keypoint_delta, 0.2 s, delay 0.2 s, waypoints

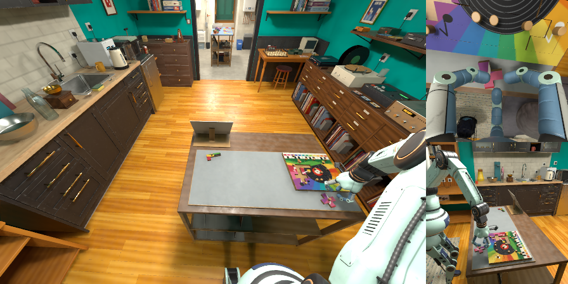R 623 700 320, 0 100 0, 91 0 -41, 25, tips 0 -21 133, 18 11 132, -18 10 132. Base. Camera 1563, 0 72 70, 100 0 0

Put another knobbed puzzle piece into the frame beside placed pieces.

R479512481510500518493500481t500500500i501500500m499500500 B500500500
